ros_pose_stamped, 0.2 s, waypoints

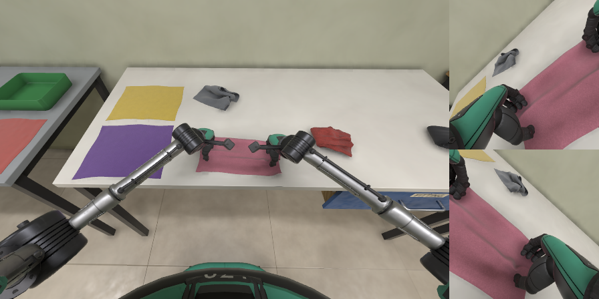R 490 -165 815, 1 0 -100, 100 -2 1, 40, tips 15 20 124, 21 75 125, 4 76 125, -13 74 122, -27 76 109. L 515 59 816, 2 -1 -100, -99 16 -3, 42, tips 15 -19 124, 21 -76 125, 4 -76 125, -13 -74 122, -27 -76 109. Base. Head 0 49. Camera 103 0 1360, 61 0 -79, 0 -100 0
right_pose: {position: {x: 0.4902, y: -0.1648, z: 0.8153}, orientation: {x: 0.714, y: 0.700, z: 0.004, w: 0.006}}
right_gripper: {position: 0.0404}
right_thumb: {thumb_x: 0.0149, thumb_y: 0.0199, thumb_z: 0.1240}
right_index: {index_x: 0.0212, index_y: 0.0751, index_z: 0.1251}
right_middle: {middle_x: 0.0040, middle_y: 0.0757, middle_z: 0.1248}
right_ring: {ring_x: -0.0125, ring_y: 0.0744, ring_z: 0.1220}
right_little: {little_x: -0.0274, little_y: 0.0765, little_z: 0.1090}
left_pose: {position: {x: 0.5151, y: 0.0593, z: 0.8156}, orientation: {x: -0.649, y: 0.761, z: -0.012, w: 0.007}}
left_gripper: {position: 0.0421}
left_thumb: {thumb_x: 0.0146, thumb_y: -0.0187, thumb_z: 0.1240}
left_index: {index_x: 0.0207, index_y: -0.0755, index_z: 0.1254}
left_middle: {middle_x: 0.0041, middle_y: -0.0761, middle_z: 0.1249}
left_ring: {ring_x: -0.0126, ring_y: -0.0742, ring_z: 0.1218}
left_little: {little_x: -0.0274, little_y: -0.0764, little_z: 0.1095}
base: {forward: 0.0000, left: 0.0000, turn_left: 0.000}
head: {pan: 0.001, tilt: 0.850}

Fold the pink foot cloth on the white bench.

right_pose: {position: {x: 0.4904, y: -0.1649, z: 0.8121}, orientation: {x: 0.714, y: 0.700, z: 0.002, w: 0.005}}
right_gripper: {position: 0.0000}
right_thumb: {thumb_x: 0.0189, thumb_y: 0.0580, thumb_z: 0.1100}
right_index: {index_x: 0.0202, index_y: 0.0551, index_z: 0.1201}
right_middle: {middle_x: 0.0040, middle_y: 0.0657, middle_z: 0.1218}
right_ring: {ring_x: -0.0125, ring_y: 0.0715, ring_z: 0.1220}
right_little: {little_x: -0.0274, little_y: 0.0735, little_z: 0.1090}
left_pose: {position: {x: 0.5155, y: 0.0596, z: 0.8130}, orientation: {x: -0.650, y: 0.760, z: -0.011, w: 0.006}}
left_gripper: {position: 0.0000}
left_thumb: {thumb_x: 0.0186, thumb_y: -0.0576, thumb_z: 0.1110}
left_index: {index_x: 0.0207, index_y: -0.0545, index_z: 0.1204}
left_middle: {middle_x: 0.0041, middle_y: -0.0651, middle_z: 0.1229}
left_ring: {ring_x: -0.0126, ring_y: -0.0712, ring_z: 0.1218}
left_little: {little_x: -0.0275, little_y: -0.0733, little_z: 0.1095}
